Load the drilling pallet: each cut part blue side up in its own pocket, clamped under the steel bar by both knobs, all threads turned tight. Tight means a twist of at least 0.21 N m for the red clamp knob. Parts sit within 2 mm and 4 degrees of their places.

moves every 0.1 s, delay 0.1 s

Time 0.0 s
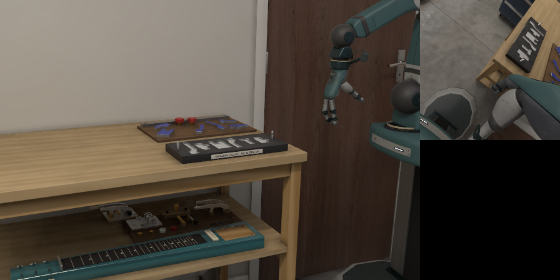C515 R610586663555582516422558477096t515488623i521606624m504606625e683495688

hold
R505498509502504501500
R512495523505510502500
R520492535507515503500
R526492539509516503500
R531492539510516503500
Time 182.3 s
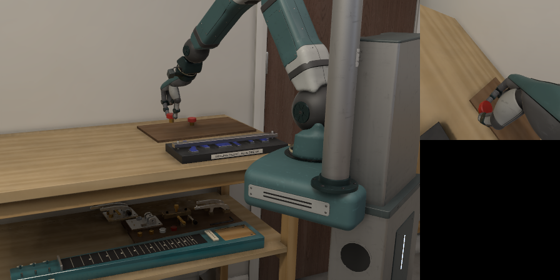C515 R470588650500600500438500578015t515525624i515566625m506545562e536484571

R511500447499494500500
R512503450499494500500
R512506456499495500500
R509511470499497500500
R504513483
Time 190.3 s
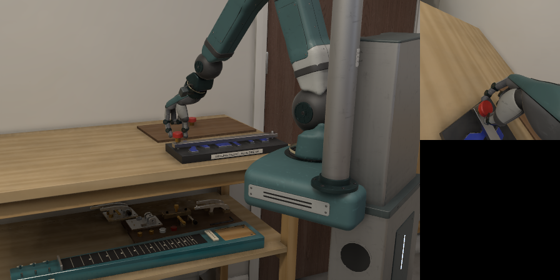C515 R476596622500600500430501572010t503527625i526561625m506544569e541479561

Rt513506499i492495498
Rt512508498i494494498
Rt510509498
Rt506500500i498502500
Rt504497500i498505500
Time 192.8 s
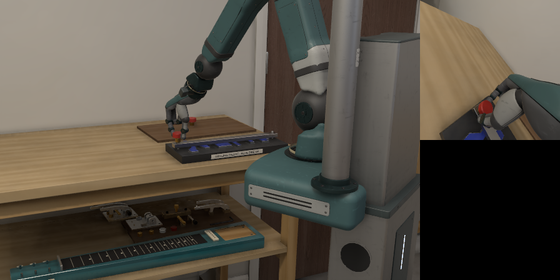C515 R476596622500600500430500572017t516523625i515566625m506544569e541479561

Rt497497500i502503500
Rt489500500i510500500
Rt482505500i516495500
Rt483509500i516493500
Rt490509500i509492500
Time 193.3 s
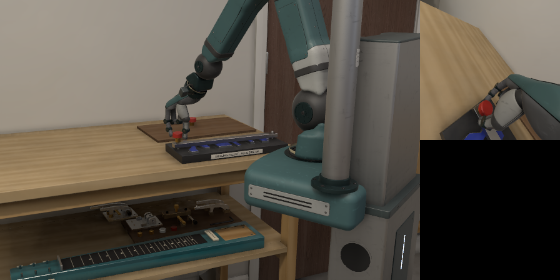C515 R476596622500600500430501572018t504522625i527567625m506544569e541479561

Rt499510500i501491499
Rt506510499i496490498
Rt507509499i494491498
Rt508505499i496495498
Rt508504500i495496498
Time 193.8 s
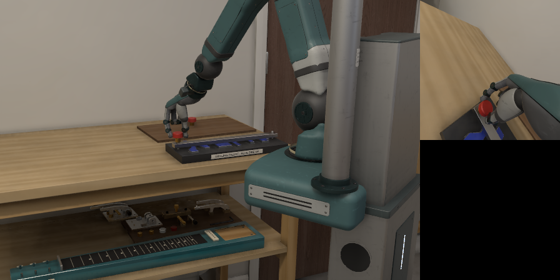C515 R476596622500600500430501572005t499531625i531558625m506544569e541479561

Rt510503500i494496498
Rt511503499i493497498
Rt512504499i492497498
Rt513505499i492496498
Rt513506499i492495498
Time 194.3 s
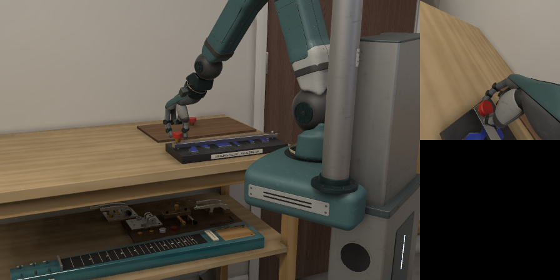C515 R476596622500600500430501572013t506526625i524563625m506544569e541479561

Rt512507498i494494498
hold
Rt506499499i498502500
Rt504496500i499505500
Rt501496500i500505500
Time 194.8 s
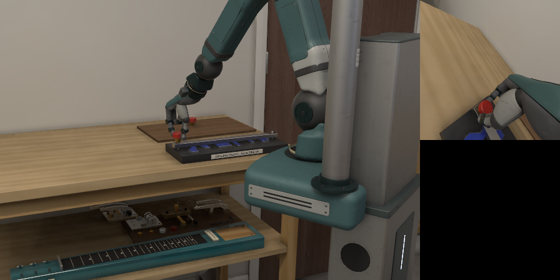C515 R476596622500600500430500572018t517522624i515567625m506544569e541479561

R500500500t492498500i506502500
Rt485503500i514497500
Rt481507500i517493500
Rt487509500i512492500
R501500501t495509500i504492499
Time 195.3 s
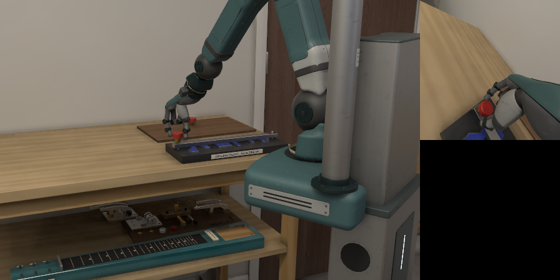C515 R476596622500600500430501572016t501524625i530565625m506544569e541479561

Rt503510500i497491499
Rt507510499i495490498
R500500500t507506500i495493499
Rt508504500i495494498
Rt509503500i494496498
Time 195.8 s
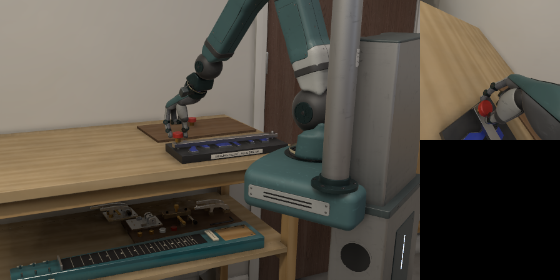C515 R476596623500600500430500572005t500531625i531559625m506544569e541479561

Rt510503499i493496497
R500500499t511503499i492496498
Rt512504499i491496498
Rt513505499i492495498
Rt513507499i493494498
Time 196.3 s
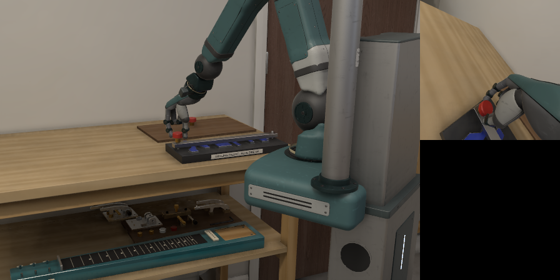C515 R476596622500600500430500572014t507525625i521564625m506544569e541479561

Rt511508498
Rt507499500i498501500
Rt505496500i499504500
Rt503496500i499504500
Rt496497499i504503499
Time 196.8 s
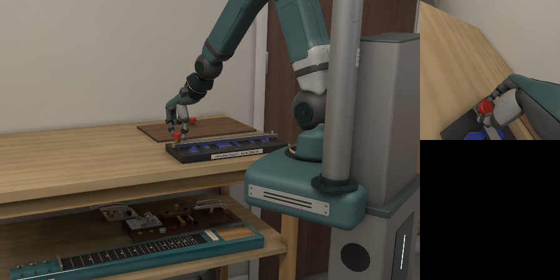C515 R476596622500600500430501572019t517522625i515568625m506544569e541479561

R500500501t487501500i511499500
Rt482506500i517494500
Rt483508500i514492500
Rt492509499i507492499
Rt501510500i500491499
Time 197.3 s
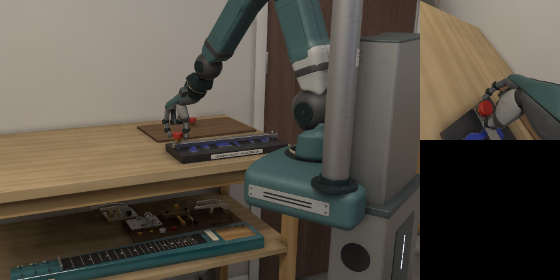C515 R476596622500600500430501572013t498525625i532563625m506544569e541479561

Rt506510499i495491498
Rt508506500
Ri495495499
Rt509504500i495495498
Rt510504499i494496498
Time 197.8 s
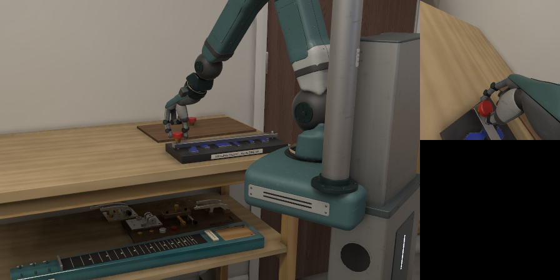C515 R476596622500600500430501572007t500530625i530559625m506544569e541479561

Rt511504499i492496498
Rt513504499i492496498
Rt513506499i492495498
Rt513507499i493494498
Rt511508498i495493498
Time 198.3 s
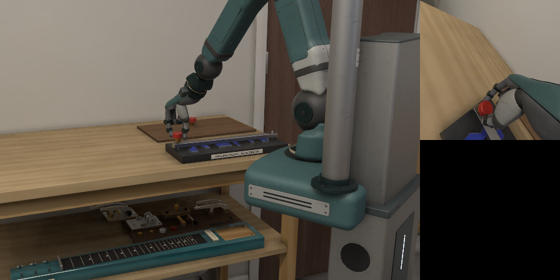C515 R476596623500600500430500572015t509524625i520564625m506544569e541479561

Rt507501500i496501500
Rt505498500i498503500
Rt504496500i499505500
Rt499497499i501504499
Rt491499499i508501499
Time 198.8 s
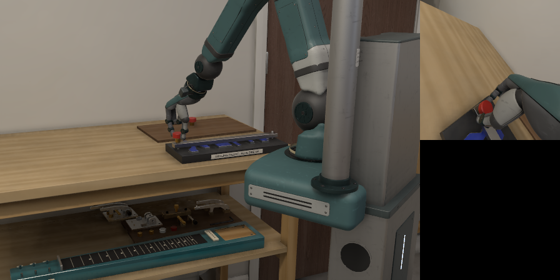C515 R476596622500600500430500572020t518521625i515568625m506544569e541479561

Rt483504500i515496500
Rt482508500i517492500
Rt488509500i510492500
Rt497510499i502491499
Rt505510500i496491499
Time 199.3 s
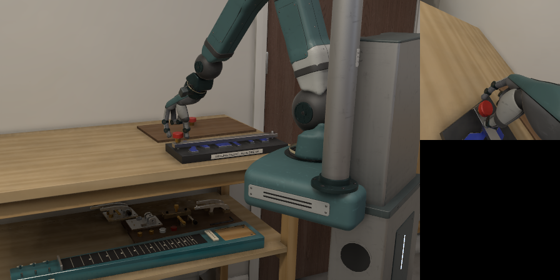C515 R476596622500600500430501572011t498527625i533562625m506544569e541479561

Rt507509499i495491498
Rt508505500i496494498
Ri495495498
Rt509504500i494496498
Rt511503499i493497498
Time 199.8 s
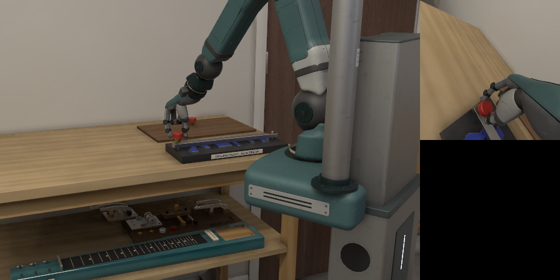C515 R476596622500600500430501572007t500530624i530559625m506544569e541479561

Rt513504499i492497498
Rt513505499i491496498
Rt513506499i491495498
Rt512508498
Rt510509498
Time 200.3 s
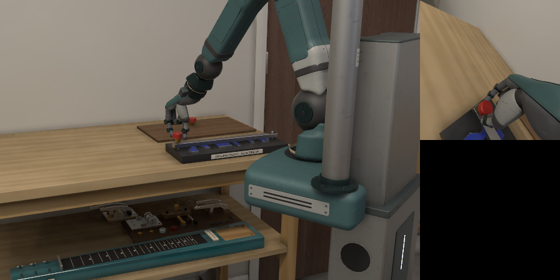C515 R476596622500600500430500572016t511524625i518565625m506544569e541479561

Rt506499500i498501500
Rt504496500i499504500
Rt502496500i499504500
R500500500t495498500i505503500
Rt486502500i512499500
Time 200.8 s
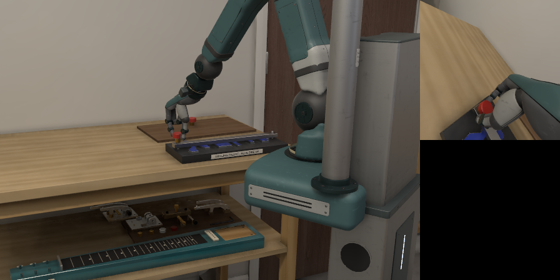C515 R476596622500600500430501572021t517520625i515569625m506544569e541479561

Rt481507500i517494500
Rt485509500i513492500
Rt494509499i506491499
Rt503510499i499491498
Rt507510499i495490498
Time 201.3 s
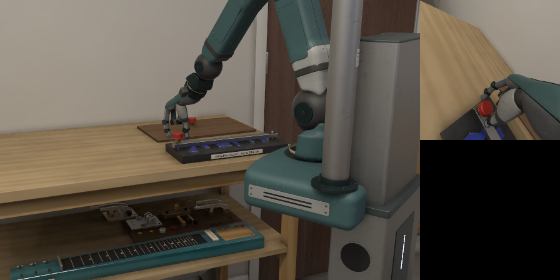C515 R476596622500600500430501572008t498529625i532561625m506544569e541479561

Rt507506500i495493499
Rt507505500i495495499
Rt508504500i494496498
Rt510504499i494496498
Rt512504499i493497498
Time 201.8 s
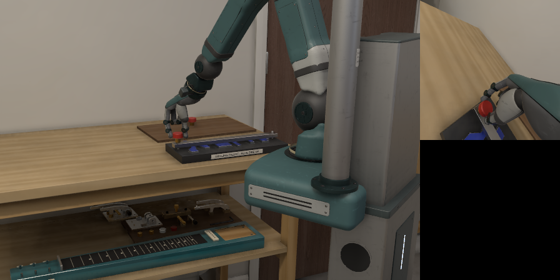C515 R476596622500600500430500572008t501529625i529560625m506544569e541479561

Rt513504499i492496498
Rt513506499i491495498
Rt512507499i492494498
Rt511509498
Rt507501499i497501499
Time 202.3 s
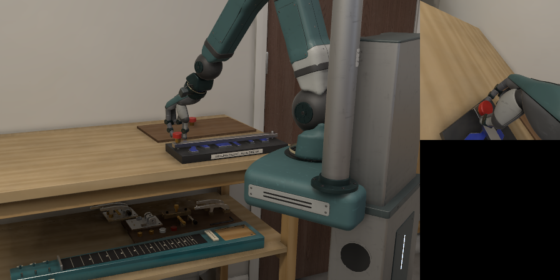C515 R476596622500600500430500572016t512523625i517565625m506544569e541479561

Rt505498499i499503500
Rt503496500i499504500
Rt498497500i503503500
Rt489500500i510500500
Rt482505500i516496500
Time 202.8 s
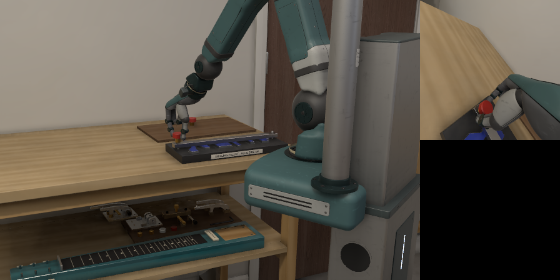C515 R476596622500600500430501572022t516520625i516569625m506544569e541479561

Rt482509500i515493500
Rt490509500i509492500
Rt499510500i501491499
Rt506510499i496490498
Rt507509499i494491498
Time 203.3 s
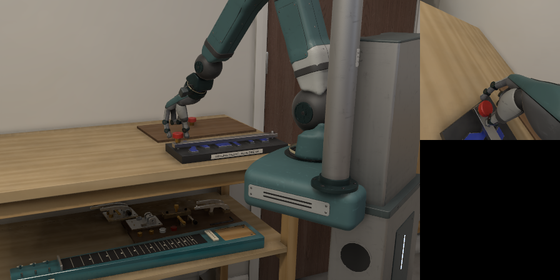C515 R476596622500600500430501572007t498530625i532559625m506544569e541479561

Rt508505499i495494498
Rt508504500i495495498
Rt509503500i494496498
Rt511503499i493497498
Rt513504499i492497498
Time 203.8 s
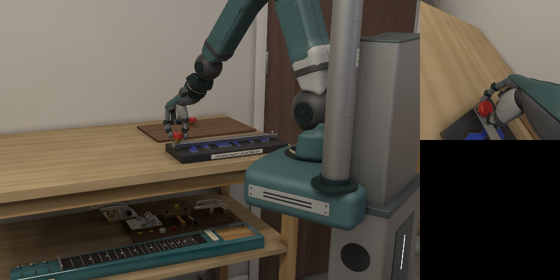C515 R476596622500600500430500572009t501528625i528560625m506544569e541479561

Rt514505499i492496498
Rt513507499i492495498
Rt512508498
hold
Rt506499500i498502500
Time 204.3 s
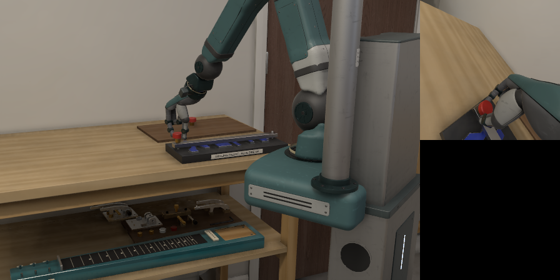C515 R476596622500600500430500572016t513523625i516565625m506544569e541479561

Rt504496500i498505500
Rt501496500i500504500
Rt493499500i507502500
Rt485503500i514497500
Rt482508500i517493500
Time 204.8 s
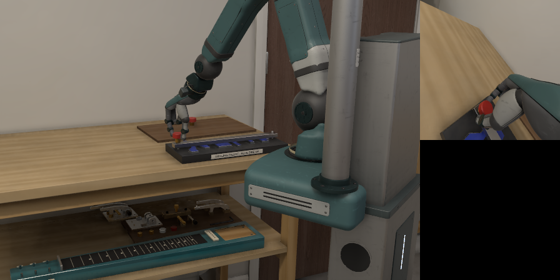C515 R476596622500600500430500572022t513520625i519569625m506544569e541479561

Rt487509500i512492500
Rt495509499i504491499
Rt503510499i497491498
Rt507510499i494491498
Rt508505500
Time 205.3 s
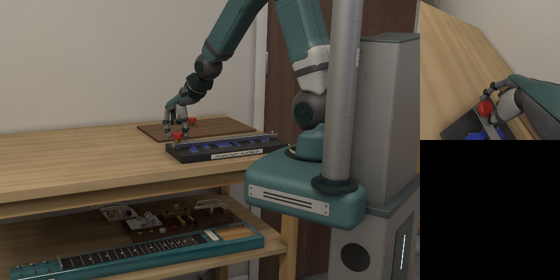C515 R476596622500600500430501572005t499531625i531558625m506544569e541479561

Rt508504500i496495499
Rt509503500i495496498
Rt510503499i493497498
Rt512504499i492497498
Rt513505499i492496498
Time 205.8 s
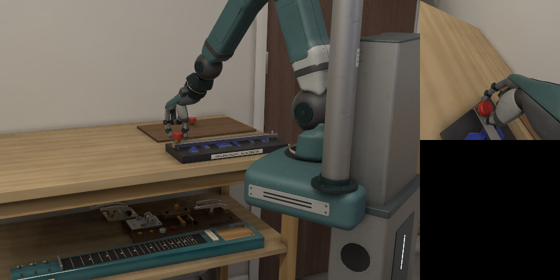C515 R476596622500600500430500572010t503527625i527561625m506544569e541479561

Rt513506499i492495498
Rt512508498i493494498
Rt511509498
Rt506500500i497501500
Rt505497500i499504500
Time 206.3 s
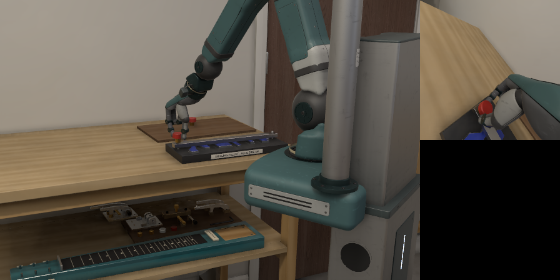C515 R476596623500600500430500572016t514523625i515565625m506544569e541479561

Rt503497500i499504500
R500500500t497498499i504503499
Rt488501500i512499500
Rt482506500i517495500
Rt483508500i515493500
